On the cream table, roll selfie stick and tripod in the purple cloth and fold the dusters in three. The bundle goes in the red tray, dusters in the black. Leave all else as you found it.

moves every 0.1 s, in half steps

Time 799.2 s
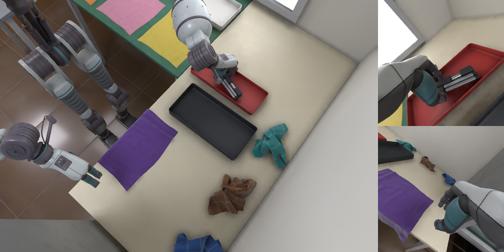C570 R407731292508600495585491448042t521527653i530590655m506589655e266674291 L535752401500600500419500441037t521469653i530413654m506411654e477695495

L501478502
L500476500
L500478500
L500478500
L500478500
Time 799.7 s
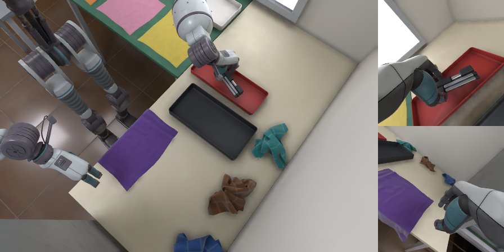C570 R407731292508600495585491448042t521527653i530590655m506589655e266674291 L535747401500600500419500441037t521469653i530413654m506411654e478693495

L500480500e509490501
L500486500
L500492500
hold
Lm500507498
Lm500507498
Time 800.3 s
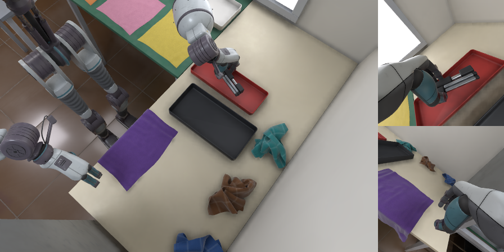C570 R407731292508600495585491448042t521527653i530590655m506589655e266674291 L535744401500600500419500441037t521469653i530413654m506411654e479692495

Lm500507499
hold
hold
Lt503473492
Li499520494
hold
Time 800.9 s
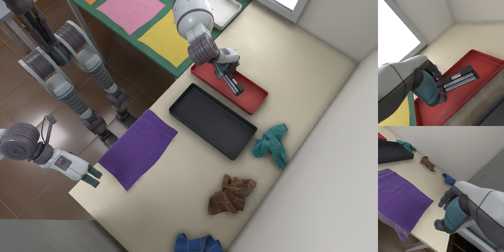C570 R407731292508600495585491448042t521527653i530590655m506589655e266674291 L535744401500600500419500441037t521469653i530413654m506411655e479692495

hold
hold
Lm501507498
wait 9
L494494494500502500500
L487488488500504500500
L479482478500506500500
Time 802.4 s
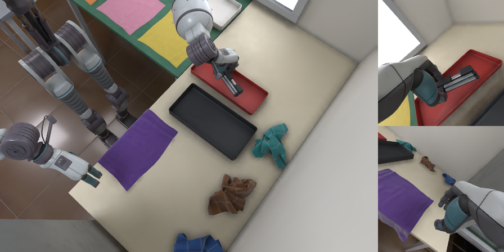C570 R407731292508600495585491448042t521527653i530590655m506589655e266674291 L534743400500600500419500442036t522469653i529413654m506411655e480692495

L473478471500508500500
L469476466500510500500
L470478468500512500500
L465482468498514501500
L461486467498516501500e506500492
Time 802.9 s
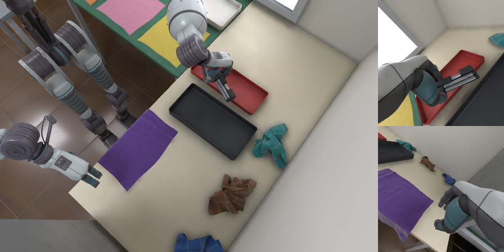C570 R407731292508600495585491448042t521527653i530590655m506589655e266674291 L526738393500600500414500449036t522469653i529413654m506411655e480694491

L455492463500520500500
L453496462500524500500
L448500461498526501500
L449500463498526501500
L447500464500526500500
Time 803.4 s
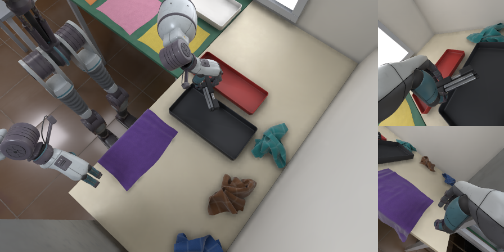C570 R407731292508600495585491448042t521527653i530590655m506589655e266674291 L513737382500600500405500470036t522469653i529413654m506411655e480695489

L449500463500526500500e502502489
L448500461498526501500e503500490
L451500462498526501500
L451500462498526501500
L449500463500526500500
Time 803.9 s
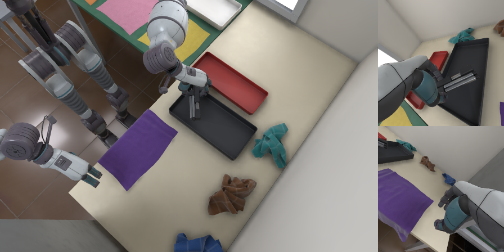C570 R407731292508600495585491448042t521527653i530590655m506589655e266674291 L500738373500600500400500492036t522469653i529413654m506411655e480696485

L448500461498526501500
L448500461498526501500e502506482
L451500462498524501500e504504482
L451500462500524500500
L449498463500526500500
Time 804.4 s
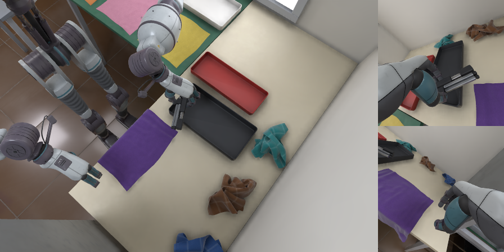C570 R407731292508600495585491448042t521527653i530590655m506589655e266674291 L488738363501600500401501514036t522469653i529413654m506411655e480698480

L447500464498526501500
L449500463498526501500t502473492
L451500462498526501500
L451500464498524501500e502506476
L451504469499518503500e500508475
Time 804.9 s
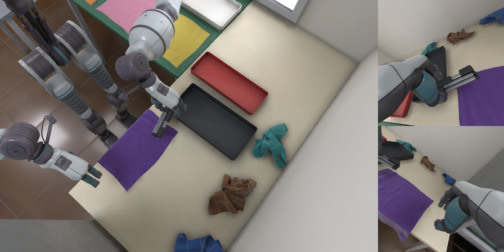C570 R407731292508600495585491448042t521527653i530590655m506589655e266674291 L475738354501600500407501536036t521469653i529413654m506411655e480701474

L455508474501514502500
L455510476500512500500
L456510477498510501500
L457510479498510501500t503473492
L457510479498510501500
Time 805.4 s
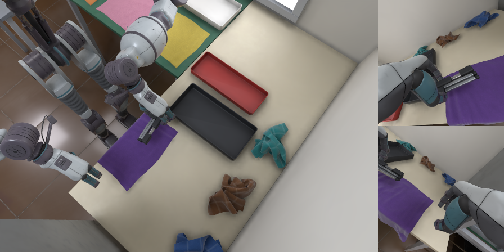C570 R407731292508600495585491448042t521527653i530590655m506589655e266674291 L464741348500600500411500545036t521469653i529413654m506411655e477705468

L457512479500510500500e489512476
L457512479500508500500e491512475
L456510477500508500500
L456510477498510501500
L456510477498510501500
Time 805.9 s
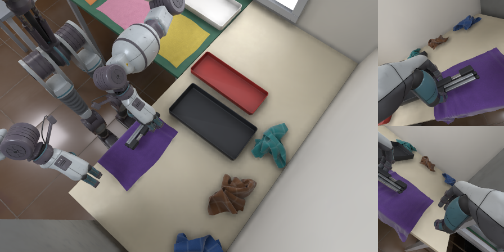C570 R407731292508600495585491448042t521527653i530590655m506589655e266674291 L454744343501600500414501551036t521469653i529413654m506411655e474709462

L457510479501510502500m500507498
L457510479501510502500
L456510477500510500500e489510476
L458512479498510501500e490508478
L466510482498508501500e491508482
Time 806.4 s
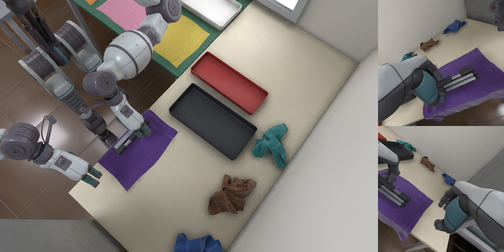C570 R407731292508600495585491448042t521527653i530590655m506589655e266674291 L443747337500600500419500558036t521469653i529413654m506411655e470712456

L475514490e490508489
L487514494500502500500
L495514498
L500514500
L500514500
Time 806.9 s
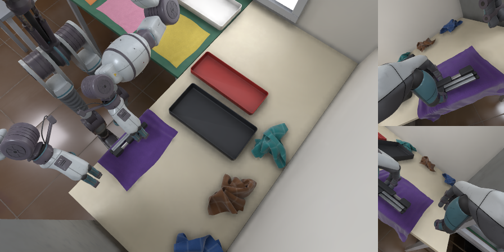C570 R407731292508600495585491448042t521527653i530590655m506589655e266674291 L439751336500600500420500560036t521469653i529413654m506411655e468713454

L500512500
L500510500
hold
hold
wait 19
Lm500506499
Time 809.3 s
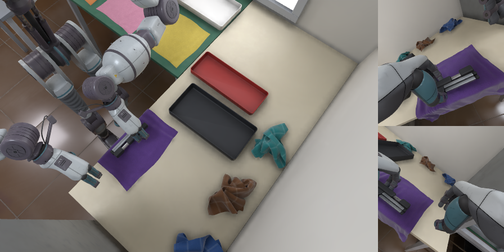C570 R407731292508600495585491448042t521527653i530590655m506589655e266674291 L439753335500600500420500560036t521469653i529413654m506411655e468713455

hold
hold
hold
Lm500507498
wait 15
L500504500
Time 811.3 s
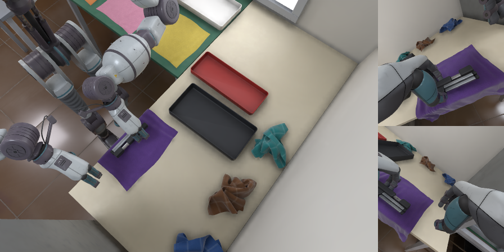C570 R407731292508600495585491448042t521527653i530590655m506589655e266674291 L439753335500600500420500560036t521469653i529413654m505411655e468713455

L500508500
L500512500
L500510500t502475493i500518495m500505499
hold
Lt503473493i500519495m500506499
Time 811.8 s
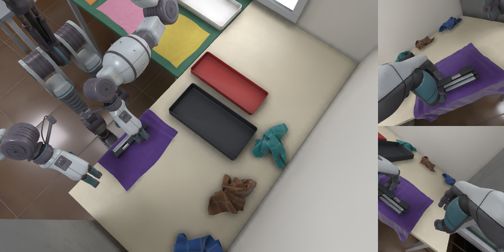C570 R407731292508600495585491448042t521527653i530590655m506589655e266674291 L439756336500600500420500560037t521469653i530413654m505411655e467714456

Lt503473492i500520494
L500500500
Lm500507498
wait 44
Lt503476493i500518495m501506499
Lt502483496i500514497m500503500
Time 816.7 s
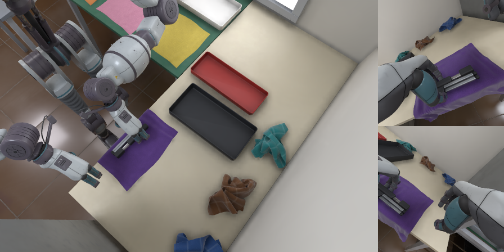C570 R407731292508600495585491448042t521527653i530590655m506589655e266674291 L439756336500600500420500560037t521469653i530413654m505411655e467714456

Lt501490498i500509498m500502500
Lt500496499i500503499m500501499
Lt500499500i499500500m500501500
Lt500499500m500500499
Lt500500499i500499500m500499500
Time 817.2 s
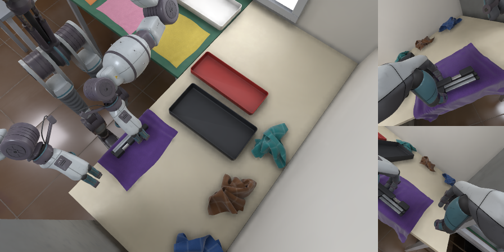C570 R407731292508600495585491448042t521527653i530590655m506589655e266674291 L439756335500600500420500560040t521471653i530412655m506410655e467714456

Lt500500499
Lt500502500i500498500m500497500
hold
Lt500502500i500498500
Lt500504500i500497500m500498500
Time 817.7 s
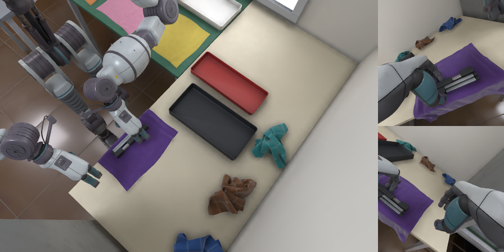C570 R407731292508600495585491448042t521527653i530590655m506589655e266674291 L439756336500600500420500560045t521473653i530410655m505406655e467714456

Lm500500499
Lm500501500
hold
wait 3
L498498501
hold
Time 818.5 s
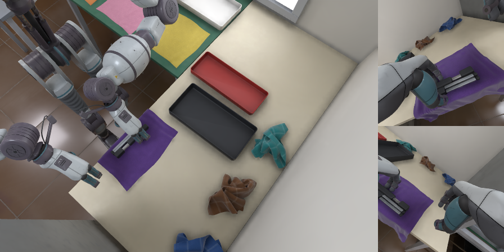C570 R407731292508600495585491448042t521527653i530590655m506589655e266674291 L439755336500600500420500560049t521477653i530407655m505407655e467714456

hold
hold
R504502499 L500494500
R508504497500502500500 L500486500
R512506498501504502500 L502476499
R516508497501504504500 L500468500e510494492
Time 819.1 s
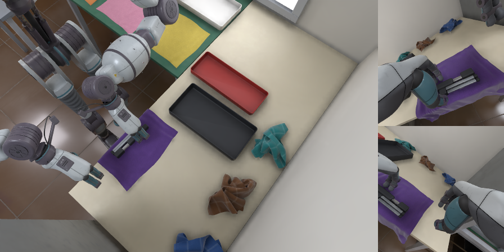C570 R409732292507600495584492446042t521527653i530590655m506589655e267676292 L439752336500600500420500560049t521477653i530407655m505407655e467714455

R520508495503504503500 L500466500e511492490
R519508493503504503500 L502468499e510494492
R522510496501506502500 L511474500
R525514498501506502500 L522480503500502500500i500501500m500501500
R530516500501504502500 L537490504t501500501
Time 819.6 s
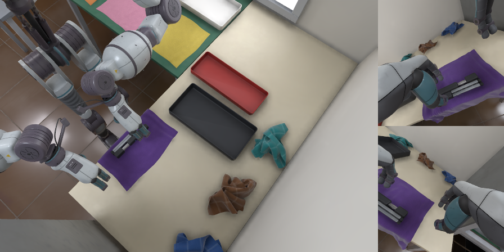C570 R414734290505600497582494443042t521527653i530590655m506589655e274684293 L441746336500600500420500561049t521477653i530407655m505407655e470712454

R535518503501504502500 L549498506500502500500t501499501m500501500
R537520502501504502500 L555504506t501496500i500502500m500501500
R537520502501504502500 L555504506500502500500t500498500i500501500m500501500
R534520501501504502500 L555504506500502500500e530474525
R535520503503504501500 L553504507i500501500e532474525
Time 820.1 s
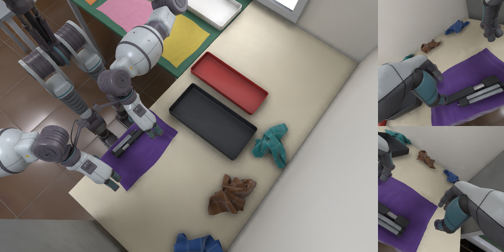C570 R423739291503600498580497440042t521527653i530590655m506589655e284695296 L455746337500600500422500562045t521475653i530409655m506409655e476707460

R535520503503504501500 L555504506500502500500m500501500
R535520503501504502500 L553504505t500499500m500502500
R535520503501504502500 L554502504498502501500
R532522501501504502500 L551504505498502501500
R528522501501504502500 L544508506500502500500
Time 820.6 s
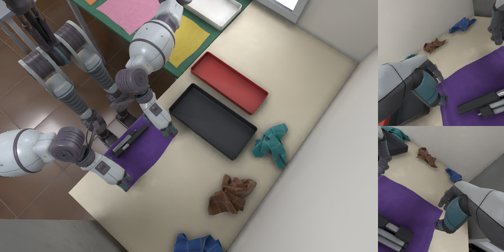C570 R432745292501600500578499437042t521527653i530590655m506589655e294703299 L469747339500600500423500563043t521474653i530410655m506411655e482701466

R522520501e525514504 L531510504
R511522500e511506502 L518516502
R502524499 L506522500
R500524500 L500524500
R498524501 L496524501
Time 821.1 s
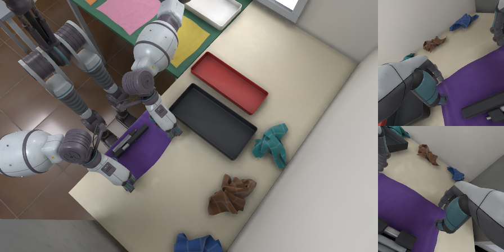C570 R434750292500600500577500436042t521527653i530590655m506589655e297705301 L472751339500600500423500564043t521474653i530410655m506411655e483700468

R500520500 L498520501
R500514500 L500514500
hold
L500502500
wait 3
R500502500 L500502500
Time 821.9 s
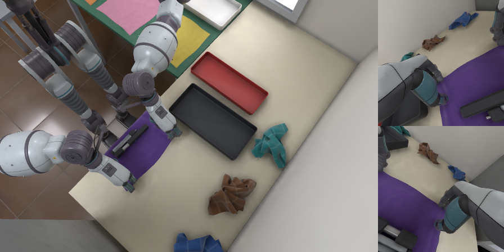C570 R434753292500600500577499436042t521527653i530590655m506589655e297705302 L472754339500600500423500564043t521474653i530410655m506411655e482701468

R500504500 L500504500e504496501
R501506502 L500506500
R500508500 L500508500
R498510501 L498510501
R498510501 L498510501
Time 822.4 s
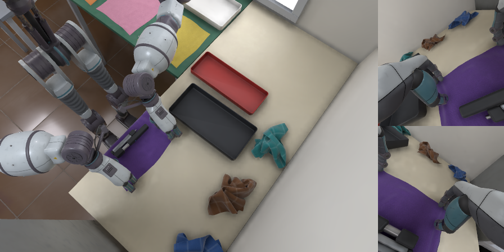C570 R434755292500600500577500436042t521527653i530590655m506589655e297706302 L472756339500600500423500564043t521474653i530410655m506411655e482701468

R500508500 L500508500
R500508500 L501508502
R500508500 L501506502
L500506500
hold
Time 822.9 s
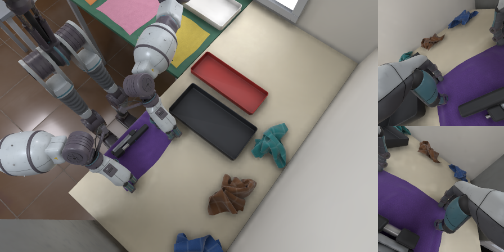C570 R434756292501600499577499436042t521527653i530589655m506589654e297706303 L472757339500600500423500564043t521474653i530410655m506411654e481701468

R498506501
Li500501500m500499500
hold
Ri499500500
Rt500501500i500499500 Lt500499500
Rt501506499i500496499m500498499 Lt501493499i500505499m500502500
Rt501512498i500492498m500496499 Lt501486497i500509498m500504499
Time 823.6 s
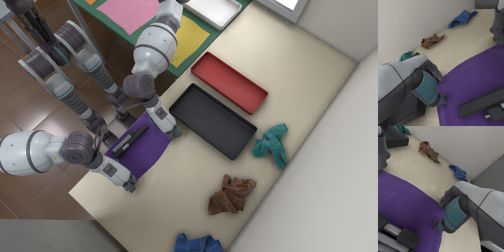C570 R434756292501600499577499436038t521530652i530587654m506588654e296706303 L471757339500600500423500564038t521471653i530413654m506411654e481701468

Rt501515497i500490498m500495499 Lt502481496i500511498m500506499
Rt501516497i500490498m500495499 Lt501483496i500510498m500506499
Rt501512497i500492499m500495499 Li500507499m500505500
Rt501509498i500493499m500495499 Lt500493499i500506499m500505500
Rt500504499i500496500m500496500 Lt500499500i500503500
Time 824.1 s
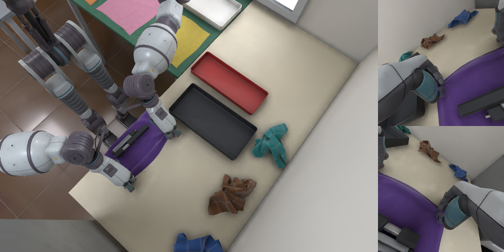C570 R434757292501600499577499436008t523549649i530574652m506580652e296706303 L472758339500600500423500564007t523451649i530427652m506421653e481701468

Rt500503500i500497500m500496500 Lt500500501m500503500
Rt499500501i500499501 Lt499503502i500500501
Ri500499500
Rt499499501m500498501 Lm500501501
Rt500500501i500499500 Lt500498500i500501500m500502501
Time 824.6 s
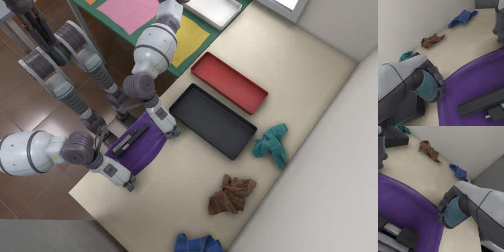C570 R434756292500600499577499436005t522549650i530572652m506576653e297706303 L472757339500600500423500564008t522454651i530427653m506423653e481701468

Lt500499500
Rt501507498i500495499m500497499 Lt501493498i500505499m500503499
Rm500497499 Lt501493498i500505499m500503499
Rt501509497i500494498m500496499 Lt501490497i500507498m500504499
Rt500507498i500495499m500496500 Lt500491497i500506498m500504499
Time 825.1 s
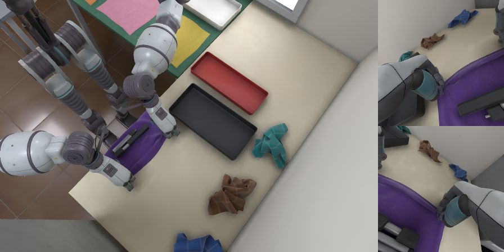C570 R434757292500600500577499436000t523554649i530568651m506572652e297706303 L472758339500600500423500564000t523446649i530432652m506428652e481701468

Rt500507498
Rt501507498i499494499m500497500 Lt501493498i500506499m500503500
Rt501509497i499493498m500497499 Li500506498
Ri500492498 Lt501492498i499508498m500502500
R500502500t502510497i500492497m500498500 Lt501491497m500502500
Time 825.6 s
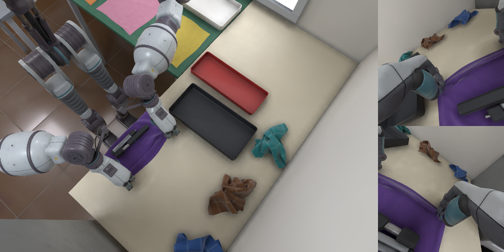C570 R434756292501600500577499436000t522554650i529568653m506569652e297706303 L472757339500600500423500564000t522445649i530432652m506431652e481701468

Ri500492497m500498500 Li499508497m500502500
Ri499491497m500497500 Lt502490497i500509497m500502500
Rt502511496 Li500510497
Lm500502500
Ri500490497m500497499 Lt502489496i500511496m501503499
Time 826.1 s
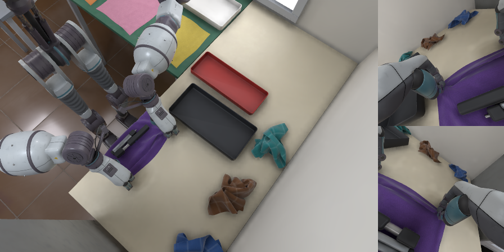C570 R434756292501600500577499436000t521554650i529567653m506567653e297706303 L472757339500600500423500564000t521445650i530432654m506434652e481701468

hold
Rt502512495i500490496m501496498
Rt502513495 Li499511496
hold
hold
